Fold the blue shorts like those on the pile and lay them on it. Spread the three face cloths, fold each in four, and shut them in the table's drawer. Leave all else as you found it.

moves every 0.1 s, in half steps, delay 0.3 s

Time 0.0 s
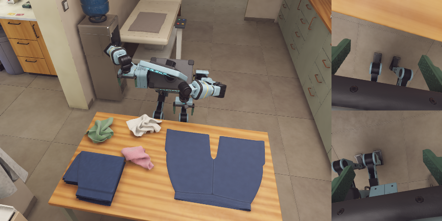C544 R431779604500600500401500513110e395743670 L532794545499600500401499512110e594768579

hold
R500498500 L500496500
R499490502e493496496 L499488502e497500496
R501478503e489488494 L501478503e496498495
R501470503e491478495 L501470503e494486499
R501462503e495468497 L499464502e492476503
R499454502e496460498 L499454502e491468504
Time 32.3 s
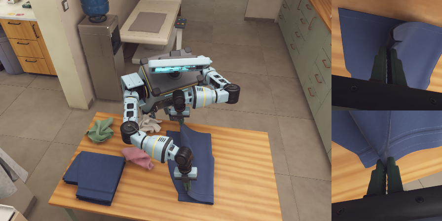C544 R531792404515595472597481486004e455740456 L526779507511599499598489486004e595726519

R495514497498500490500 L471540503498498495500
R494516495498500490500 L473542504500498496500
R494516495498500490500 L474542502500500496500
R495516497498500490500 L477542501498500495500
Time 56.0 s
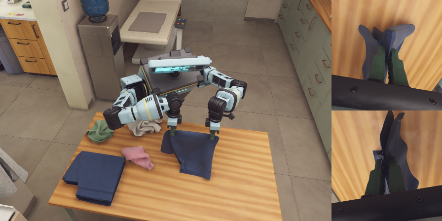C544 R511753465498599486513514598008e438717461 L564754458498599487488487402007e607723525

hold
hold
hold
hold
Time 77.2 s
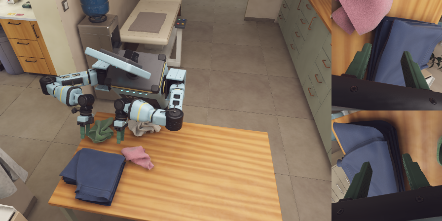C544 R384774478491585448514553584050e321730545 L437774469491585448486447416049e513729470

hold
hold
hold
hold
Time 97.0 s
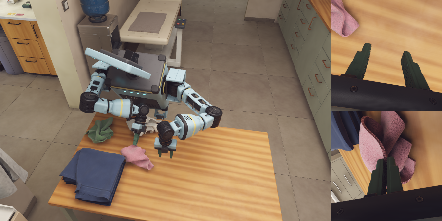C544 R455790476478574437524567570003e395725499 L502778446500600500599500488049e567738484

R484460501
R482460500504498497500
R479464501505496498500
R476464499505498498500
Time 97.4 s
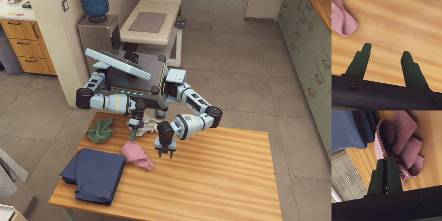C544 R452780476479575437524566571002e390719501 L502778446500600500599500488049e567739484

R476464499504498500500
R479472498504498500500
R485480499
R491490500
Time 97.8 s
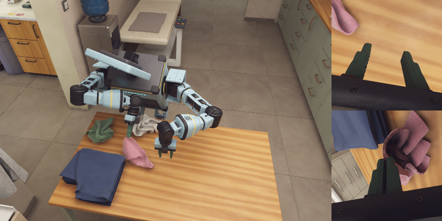C544 R447772476481578440524563574002e383715503 L502778446500600500599500488049e567739484

hold
hold
hold
hold
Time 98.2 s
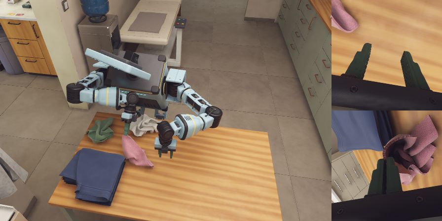C544 R444769476482578441523562575002e378713505 L502778446500600500599500488049e567739484

hold
L490504502
L480512503500500500497
L468520506
L461524507
L463528506
L466530505e480508487
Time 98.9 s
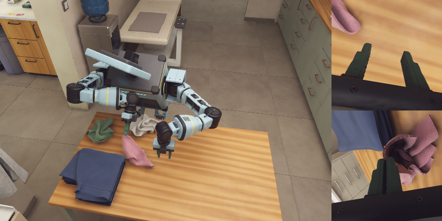C544 R444769476482578441523562575002e378713505 L499780446500600500599500488049e565739483

L468532506500500500497e479506489
L472532506500500500495
R500500500 L476534503
L481540502
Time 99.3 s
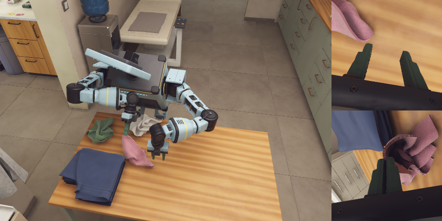C544 R444769476482578441523562575002e378713505 L491787448500600500599500487043e560741480

L484538501
L486540502
L490542502
L493542501
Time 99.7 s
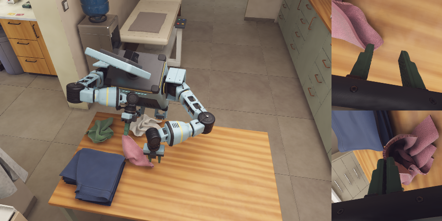C544 R444769476482578441523562575002e378712505 L486794449500600501599500488041e557744478

L496534500
L498524499
L500512500
hold
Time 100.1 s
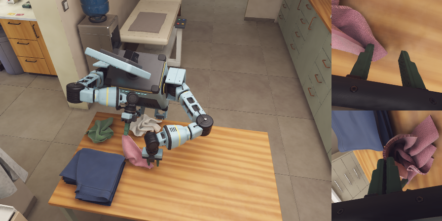C544 R444769476482578441523562575002e378712505 L484803449500600501599500487041e555749478

hold
hold
L500504500498500499494
L497502501498500499489
L496502500
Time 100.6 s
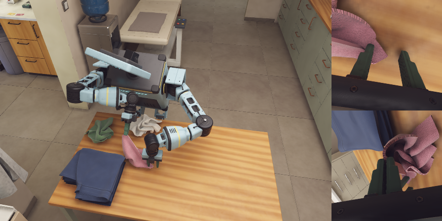C544 R444769476482578441523562575002e378712505 L484805449500600500599500487041e555750478

L496504500501500498494
L496504500
L496502500500498500495
L495502502
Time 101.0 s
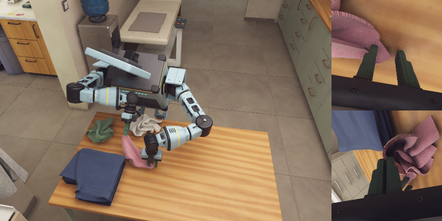C544 R444769476482578441523562575002e378712505 L483805449500600500599500487030e554750478

L495504502501500498495
L495504502
L496502500500500500493
L496502500500500500493
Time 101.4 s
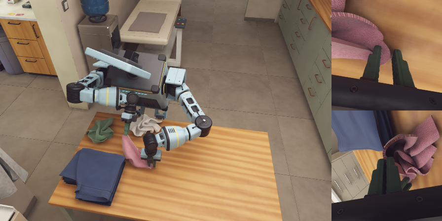C544 R444769476482578441523562575002e378712505 L482805449499600500599501488014e553750478

L496504500
hold
L499502502500500500495
L499502502
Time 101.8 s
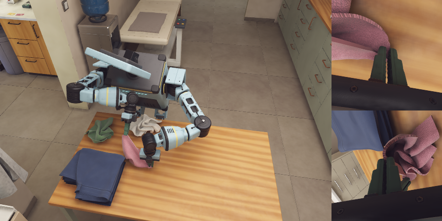C544 R444769476482578441523562575002e378712505 L480805449500600500599500488005e552750477

hold
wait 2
L504492502500504500500
R503500499500498500500 L506480501498508499500
R503498499 L511464501498514499500
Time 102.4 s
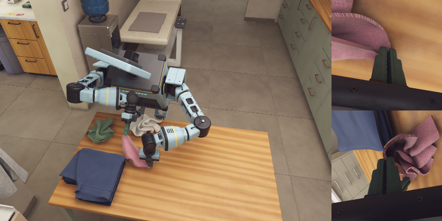C544 R444769476482578441523562575002e378712505 L480805449499600500599501488003e552750477

R504496500 L512452502498518499500
R504494500 L512448502496518500500e514468503
R503492499502498501500 L512450504496518500500
R502490501 L513452505497520501500
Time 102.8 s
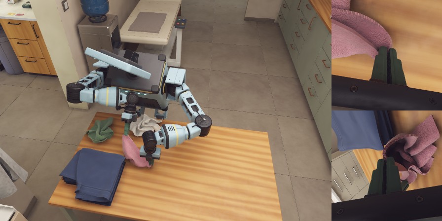C544 R445768476482578441523562575002e378712505 L482800449500600499598500480003e553749477

R503490499500498500500 L513452505497520501500
R503490499501498498500 L513454505495522497500
R503488499501498498500 L513454505493526496500
R501486498502496501500 L514456507493528496500
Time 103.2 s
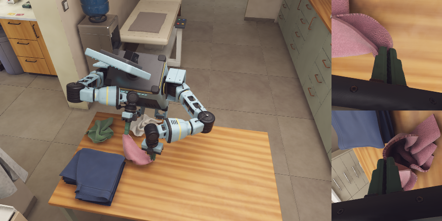C544 R445766476482579441522562576002e379712505 L484789450499600495594499466003e556743478

R502482496502496501500 L516456508493528496500
R503478495 L516456508491530495500
R502476492501498498500 L516458508491530495500
R500472491503496499500 L515458510493528496500
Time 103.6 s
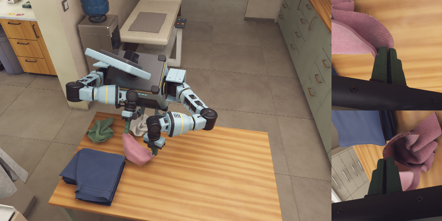C544 R446764475484579441520561577002e378711505 L487779452500599490586495448003e559738480

R500472491 L515458510493528496500
R500472491500496500500 L513458509491528495500
R500470491500496500500 L513458509491530495500
R500468491503496499500 L512458508493530496500
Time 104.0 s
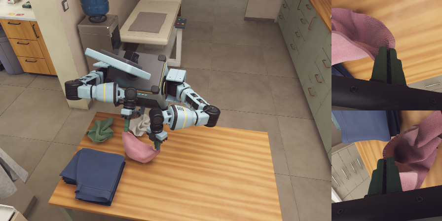C544 R446759474486580442519560578002e377709506 L491770453500599484574489433003e562734482

R500470491 L511458506493528496500e514480512
R500470491502498501500 L510458503489526494500e510474512
R500470491500496500500e498488508 L510458503488526494500e511470514
R498472490500496500500e495484509 L510456503487526491500e510470516
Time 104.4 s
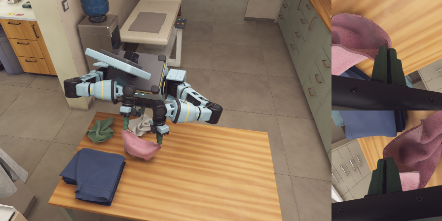C544 R446751471488581442518559579002e376707508 L494760455498597477555482418003e565731484

R499468488500496500500e498486508 L508454502484524492500e508470511
R499470488502496501500 L506458501485524490500e506478510
R499468488502496501500 L507456499485524490500
R499468488500496500500 L507454499485524490500
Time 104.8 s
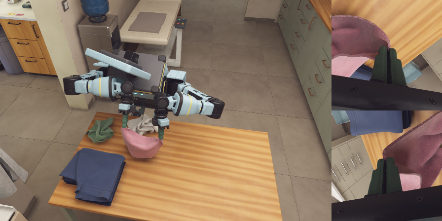C544 R446745469489581442516559579002e375704509 L496750456498595468537471412003e568724487

R497466487500496500500 L506456501484524492500
R497466487501496498500 L504456500484524492500
R498466486501496498500 L505456498485524490500
R498466486500496500500 L504454497485524490500
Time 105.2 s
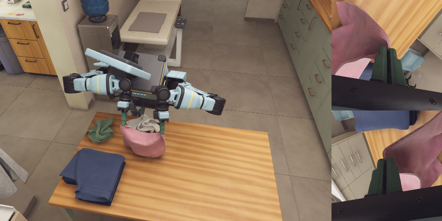C544 R446738467490581443513558580002e375702511 L497740456498590457518458411003e569720489

R499468488 L504456497484524492500
R499482493500498500500 L501464498486518493500
L500474500489512494500
L500488500496508495500
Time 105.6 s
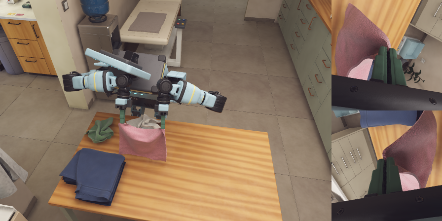C544 R445730464492582443511558581002e375700512 L498730455495585448499448415003e570717491

hold
hold
hold
hold
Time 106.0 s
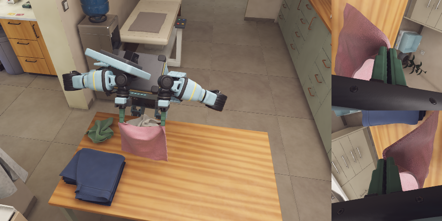C544 R445728463493582443511558581002e376699512 L498726455493582443489443419003e570716492

hold
hold
hold
hold
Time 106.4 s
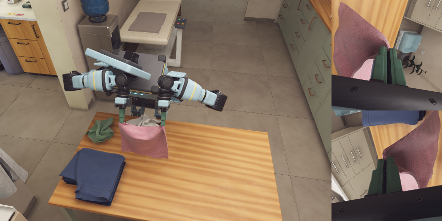C544 R445729463493582443511558581002e376699512 L498726455493582443490443419003e570716492

hold
hold
hold
hold
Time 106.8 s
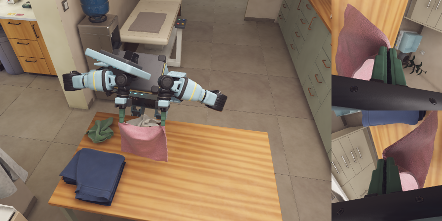C544 R445729463493582443511558581002e376699512 L499726455493582443490443419003e570716492

hold
hold
hold
hold
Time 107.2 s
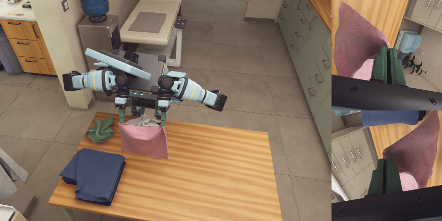C544 R445729463493582443511558581002e376699512 L498726455493582443490443419003e570716492

hold
hold
hold
hold
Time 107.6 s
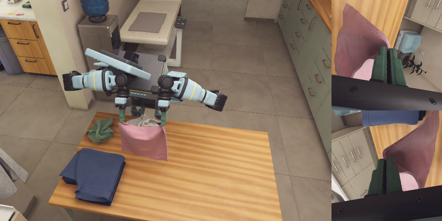C544 R445729463493582443511558581002e376699512 L498726455493582443490443419003e570716492

hold
hold
hold
hold
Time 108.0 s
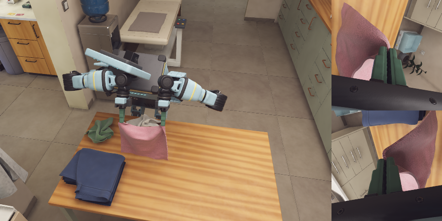C544 R445729463493582443511558581002e376699512 L498726455493582443490443419003e570716492

hold
hold
hold
hold
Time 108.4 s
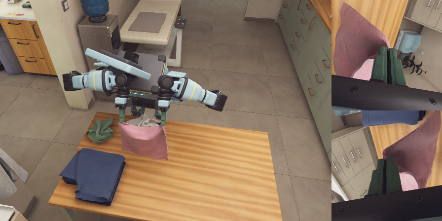C544 R445729463493582443511558581002e376699512 L498726455493582443490443419003e570716492

hold
hold
hold
hold
